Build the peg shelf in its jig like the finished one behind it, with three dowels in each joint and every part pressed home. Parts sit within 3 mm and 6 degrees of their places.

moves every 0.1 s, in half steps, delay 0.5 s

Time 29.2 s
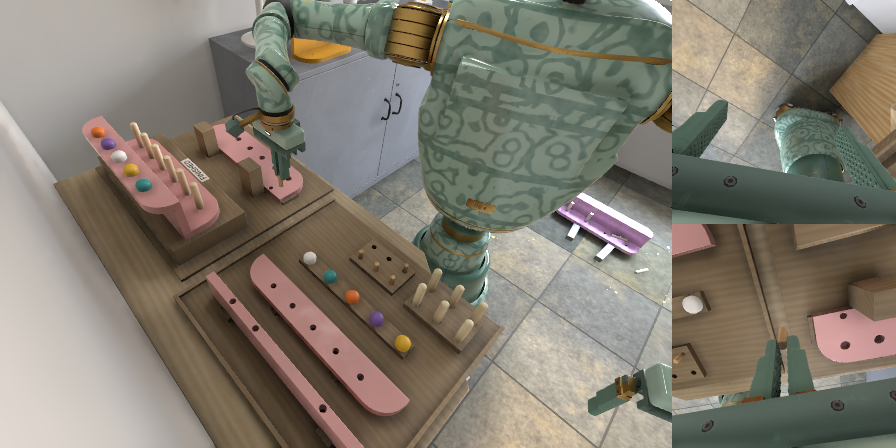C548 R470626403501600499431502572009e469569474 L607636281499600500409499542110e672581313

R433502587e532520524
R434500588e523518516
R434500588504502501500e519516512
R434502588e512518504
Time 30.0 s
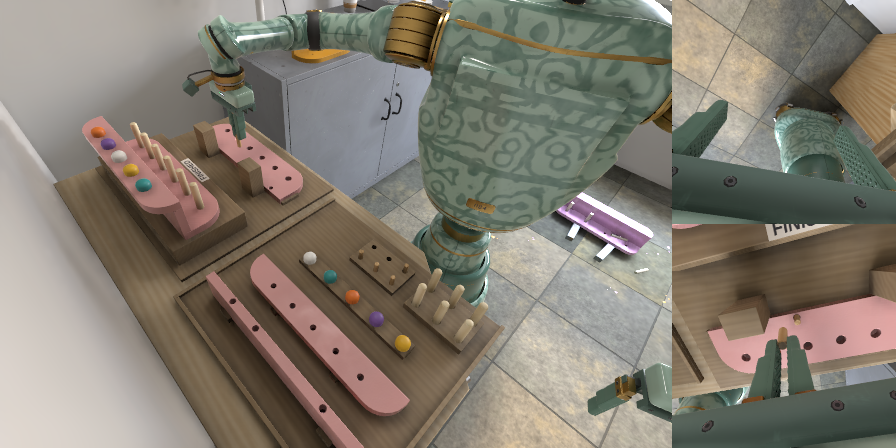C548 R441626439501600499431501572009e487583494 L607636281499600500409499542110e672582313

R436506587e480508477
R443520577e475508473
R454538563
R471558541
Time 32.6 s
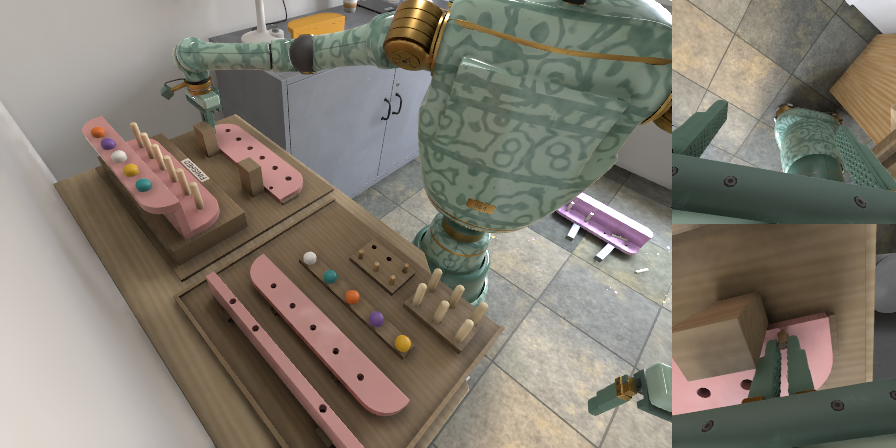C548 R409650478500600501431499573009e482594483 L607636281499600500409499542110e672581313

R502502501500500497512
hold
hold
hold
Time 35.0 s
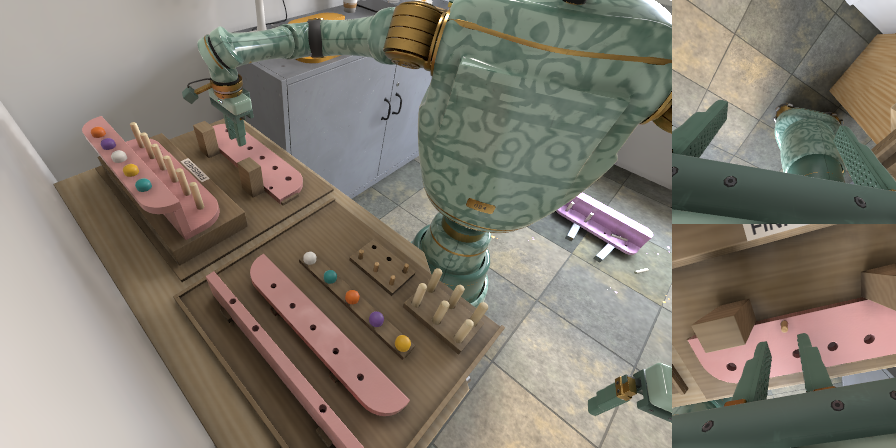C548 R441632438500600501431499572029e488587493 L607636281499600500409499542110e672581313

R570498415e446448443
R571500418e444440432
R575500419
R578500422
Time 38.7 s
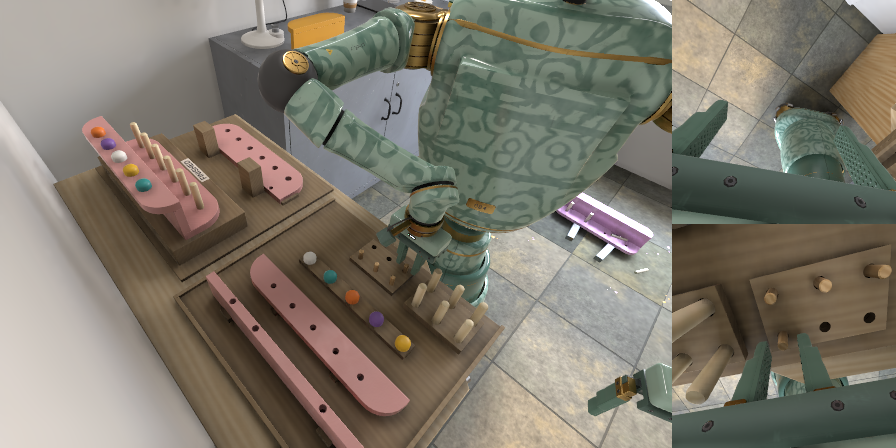C548 R541653361501600501431500572029e480565384 L607636281499600500409499542110e672581313

R500478500
R496458502
R473444509
R447444520
R422456528
R405474535
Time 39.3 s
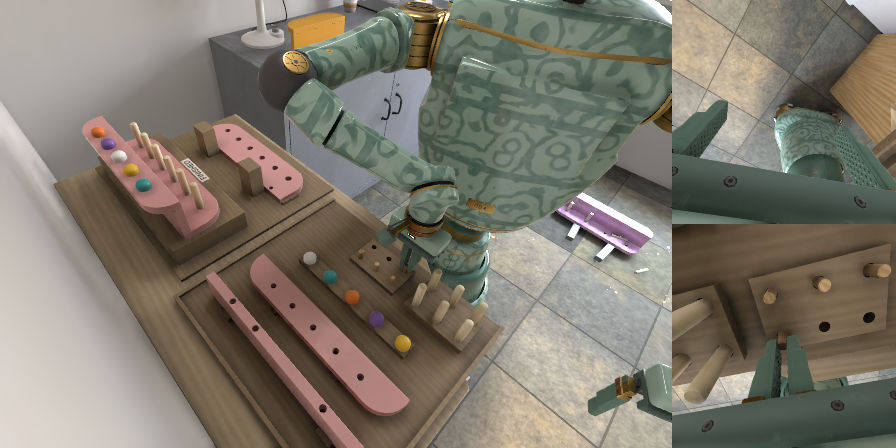C548 R541653361501600501431500572009e480565384 L607636281499600500409499542110e672581313

R395486538
R394494539
R397500545
R400502551
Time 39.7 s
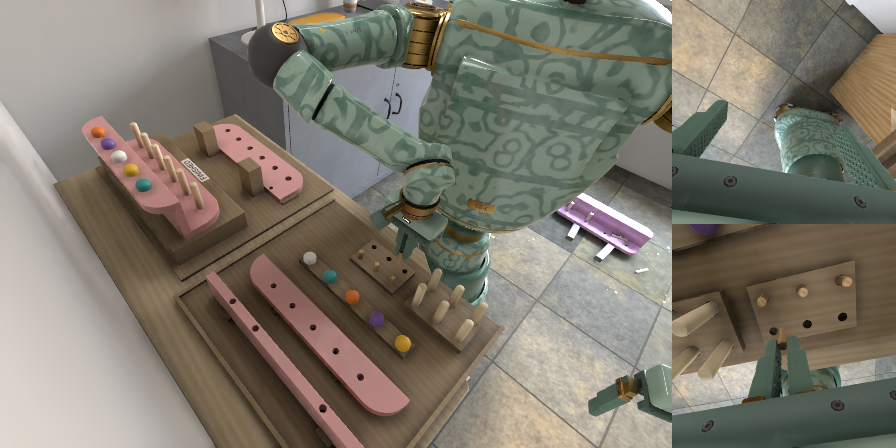C548 R535642363501600500431501572009e474556391 L607636281499600500409499542110e672581313

R404502562e489532633
R408500570e500536637
R413500577
R419500582
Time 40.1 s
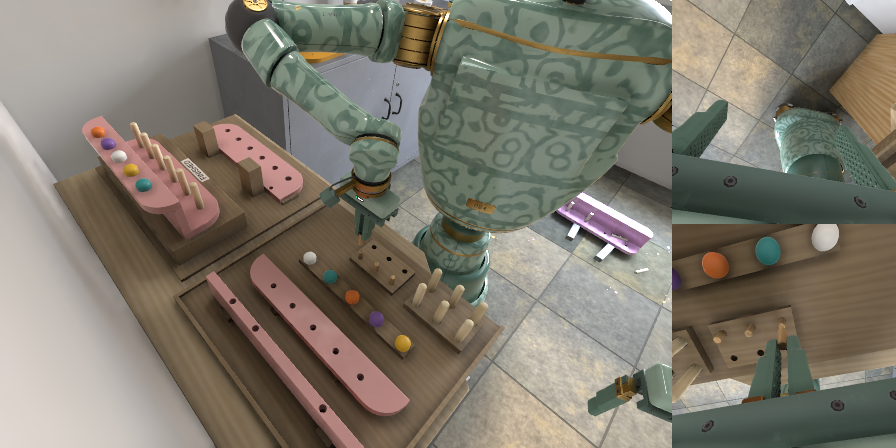C548 R513638371502600500431501572009e462555416 L607636281499600500409499542110e673581313

R427502588
R433502593
R437504598
R438508596
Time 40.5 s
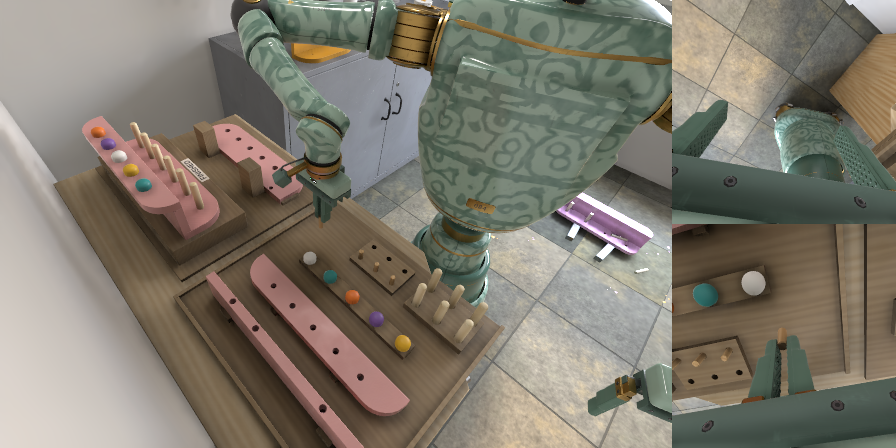C548 R492638383502600500431501572009e459561445 L607636281499600500409499542110e673582313

R444514588e559524574
R453520577e551524555
R467526553
R482528529
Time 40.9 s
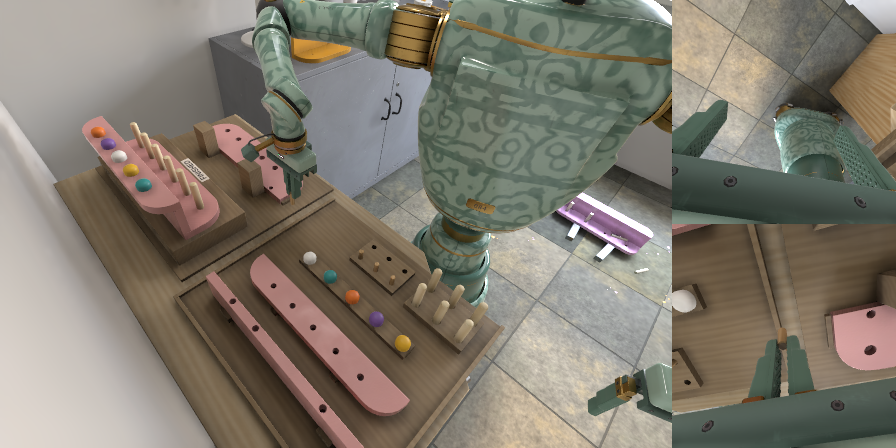C548 R476638401502600499431502572009e468569473 L607636281499600500409499542110e673582313

R492518514
hold
hold
R500498500
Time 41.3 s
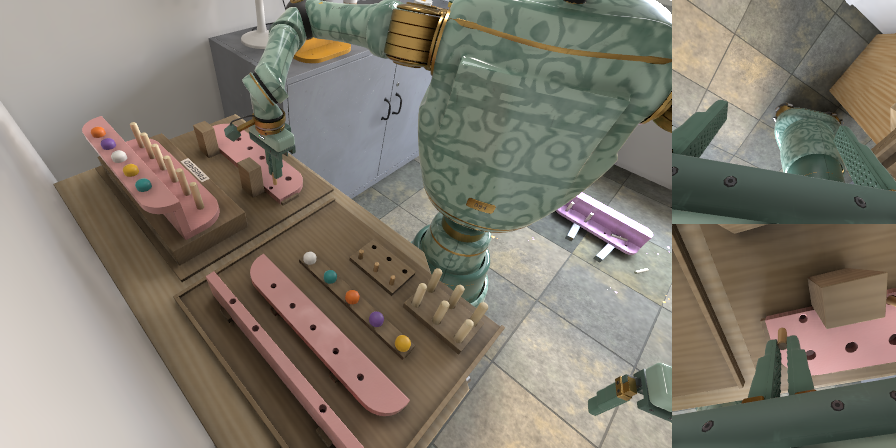C548 R464641420501600499431501572009e481575490 L607636281499600500409499542110e672581313

hold
hold
R500480500
R500462500
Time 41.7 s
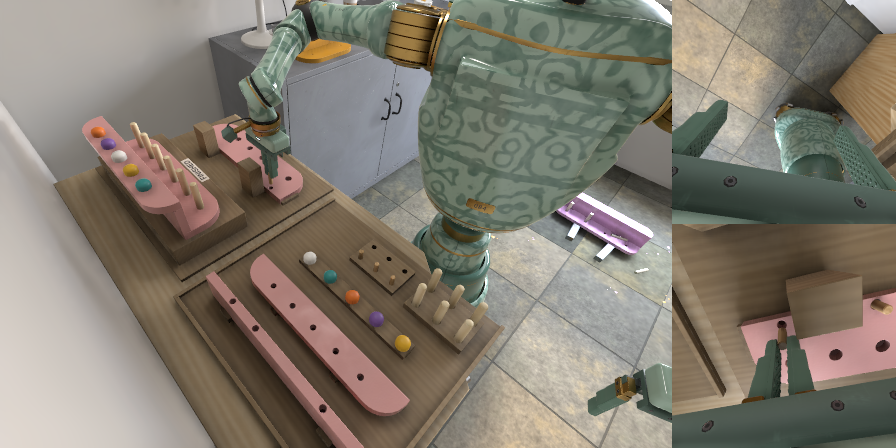C548 R462645424501600500431501572009e483576492 L607636281499600500409499542110e672582313

R501462498e500494500
R501472498504500498500e494496495
R500484500509500492500
R502494501513500487500
R503500502513500487500
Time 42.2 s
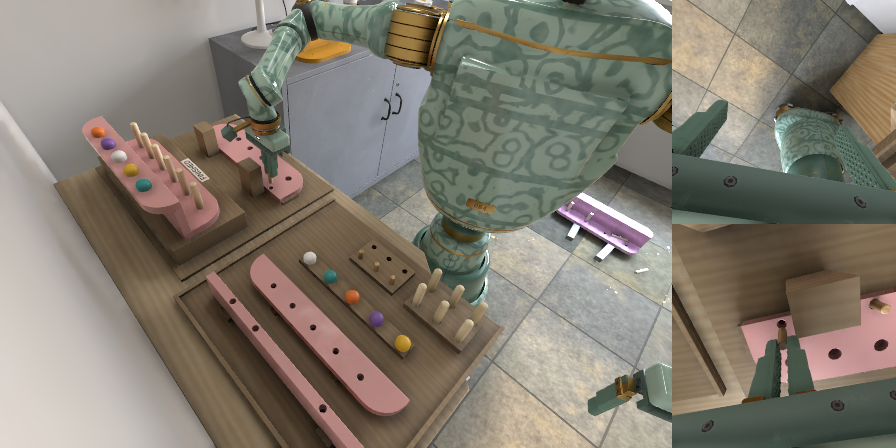C548 R462643424501600500431500572009e483575492 L607636281499600500409499542110e672582313

R503502502509500489500
R500514500505500494500
R500524500
R500516500
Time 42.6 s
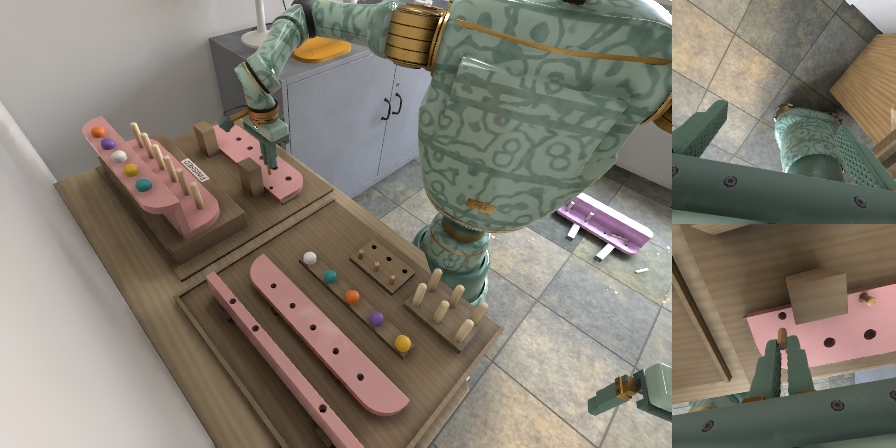C548 R462637424503600503431500572009e481573491 L607636281499600500409499542110e672582313

R500504500
hold
hold
R498512499
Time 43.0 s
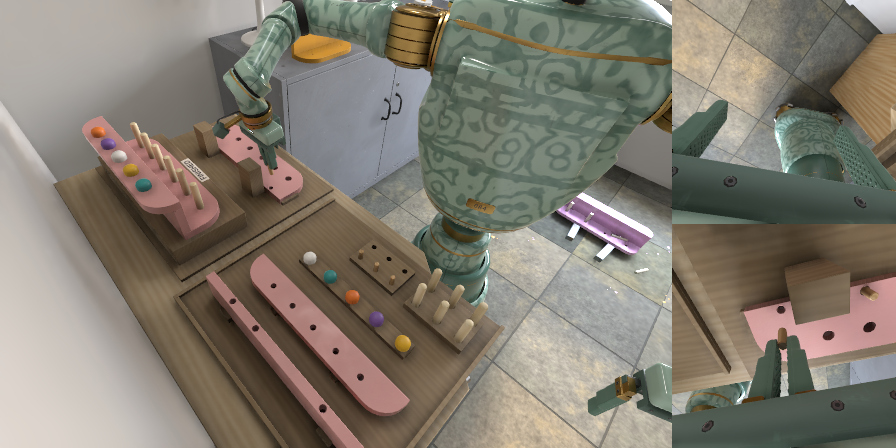C548 R462638424511599510431500572009e477571487 L607636281499600500409499542110e672582313

R500526497
R500528497
R500524500e498506496
R500524500e498508496
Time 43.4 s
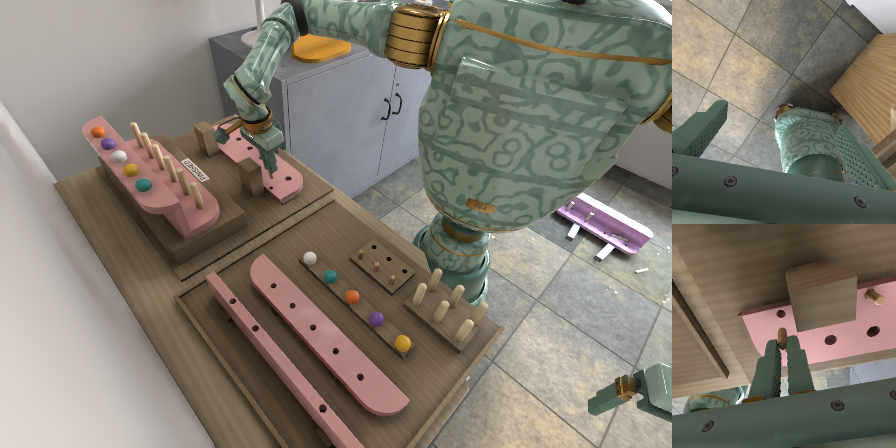C548 R462640424511599510431500572009e477571486 L607636281499600500409499542110e672582313

R500522500
R500512500
hold
hold
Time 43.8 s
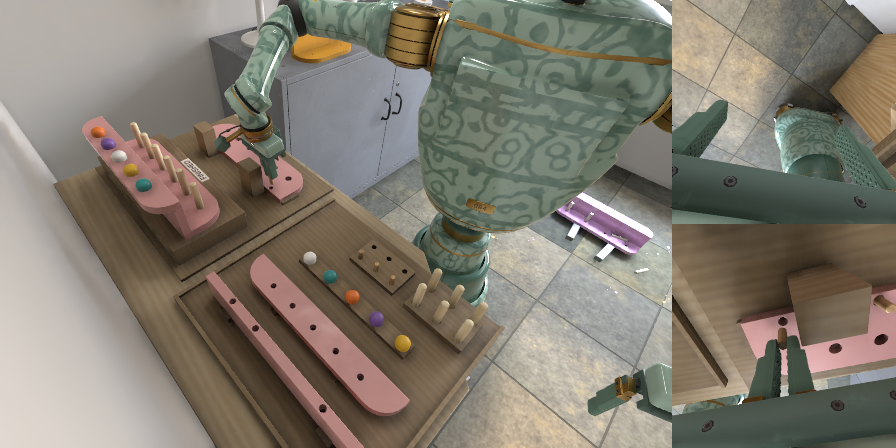C548 R462645423511599511431500572009e476571485 L607636281499600500409499542110e672582313

hold
R499506502
R499502502500500500510
hold
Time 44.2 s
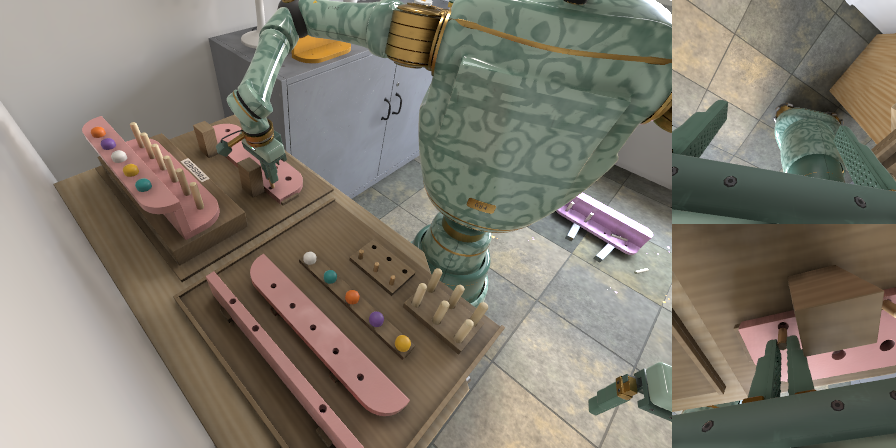C548 R462648423511599510431500572009e475572484 L608636281499600500409499542110e672581313

R500500500
hold
hold
R500494500
R500488500499500502500
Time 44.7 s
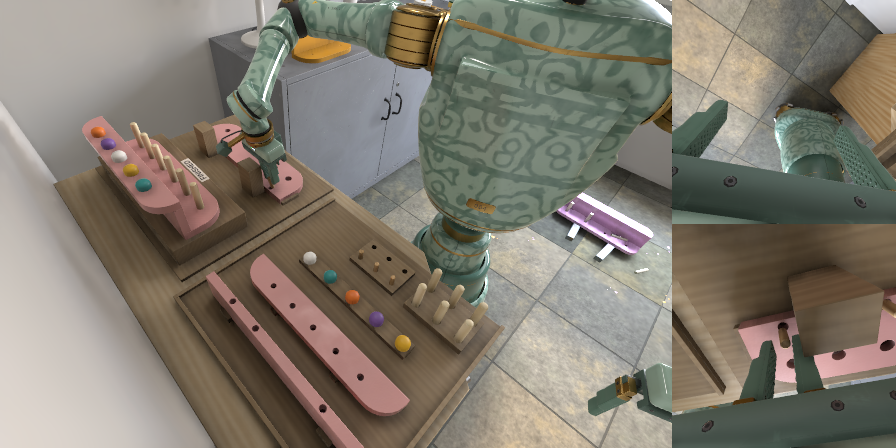C548 R462648423511599510431500573018e476572484 L607636281499600500409499542110e673582313

R500490500495500506500
R500496500491500508500
R500500500491500508500
R499502502491500508500
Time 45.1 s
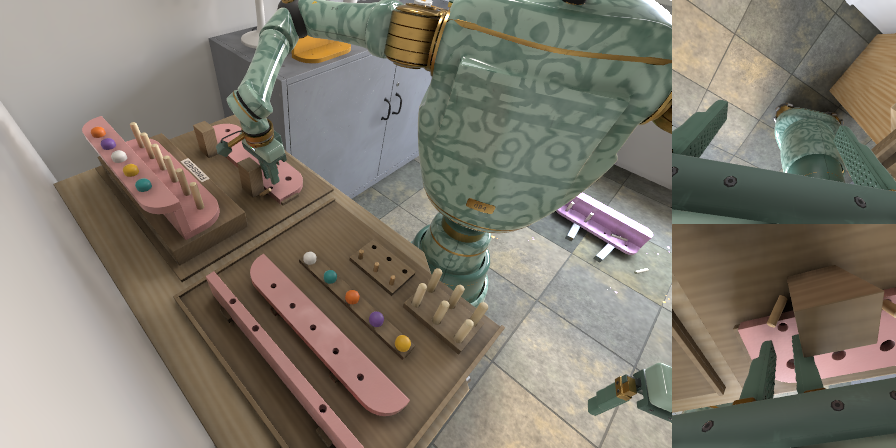C548 R462648423511599510431500573019e476572484 L607636281499600500409499542110e672582313

R499502502491500508500
R499500502494500508500e516512515
hold
hold
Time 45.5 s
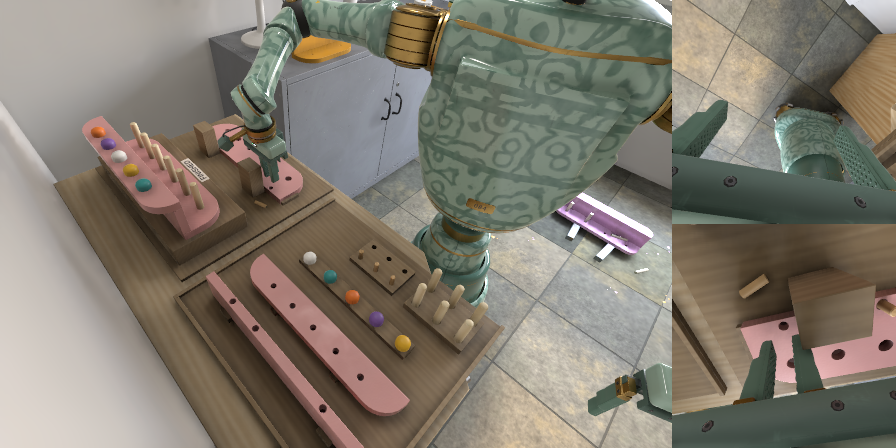C548 R462647423506600506431500573019e478572487 L607636281499600500409499542110e672582313

hold
R500500500500500500482
hold
hold
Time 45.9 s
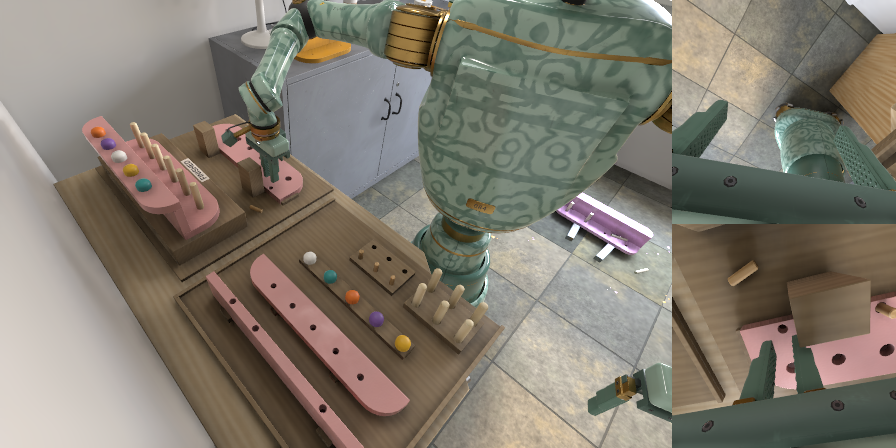C548 R462647423501600500431500572019e481574490 L607636281499600500409499542110e672582313

hold
R502504501
R502516501
R502524501
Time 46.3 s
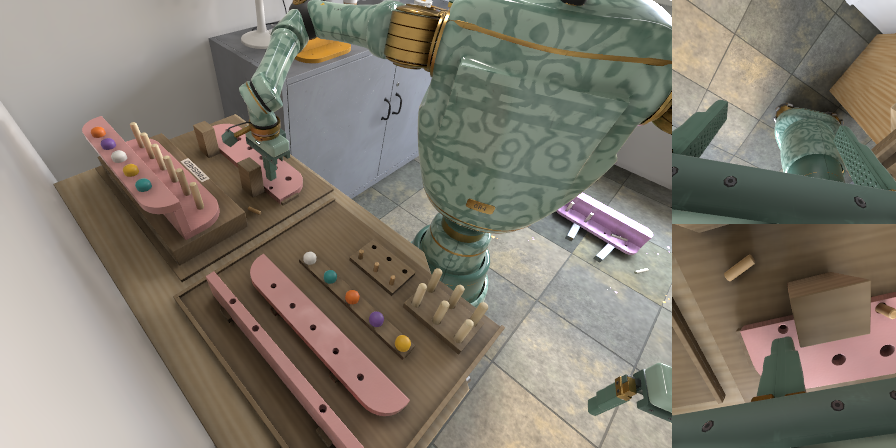C548 R462647423501600500431500572000e481575491 L607636281499600500409499542110e673582313

R500524500
R500516500
R500506500
hold
hold
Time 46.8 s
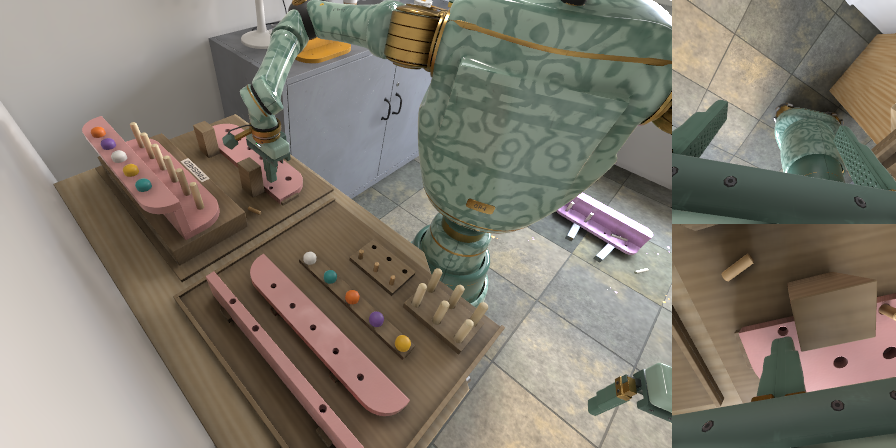C548 R462649423501600501431500573000e481575490 L607636281499600500409499542110e673582313

R500506500e495492496
R500510500e494490495
R502508501e497496498
Re500500500
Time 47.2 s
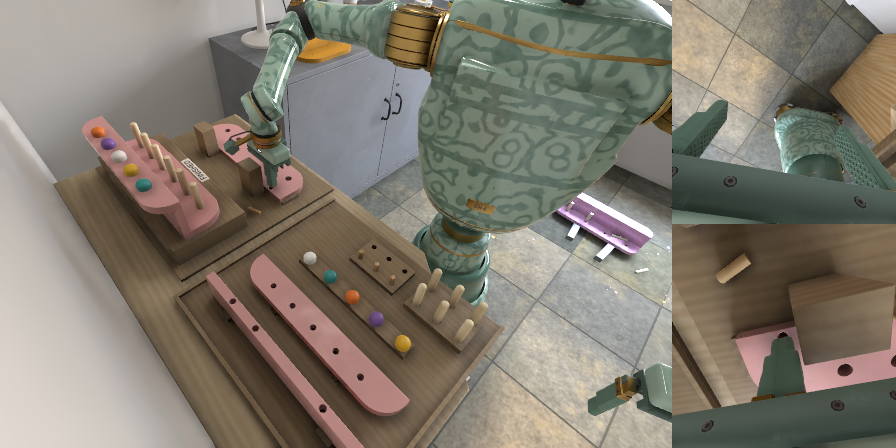C548 R462652423501600501431500572000e480575489 L607636281499600500409499542110e673582313

R500498500
hold
hold
hold
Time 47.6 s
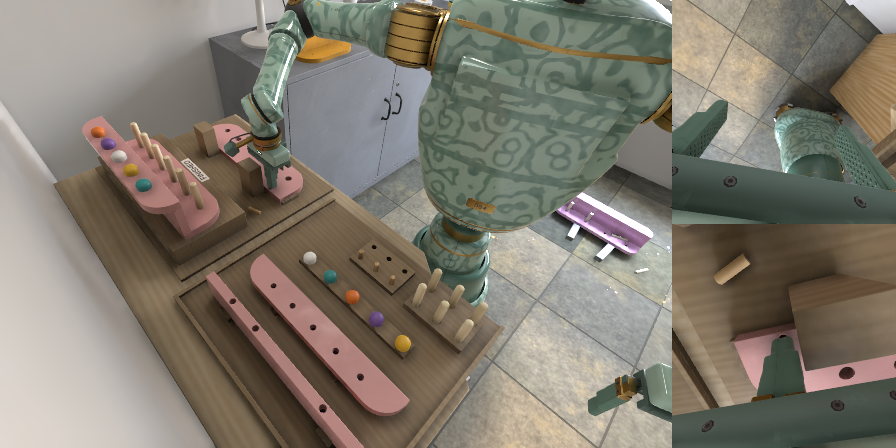C548 R462654423501600501431500573000e479574489 L607636281499600500409499542110e672581313

R500506500
R500510500e494492495
R502506501e494488495
R498502499500500500510
R498500499500500500505
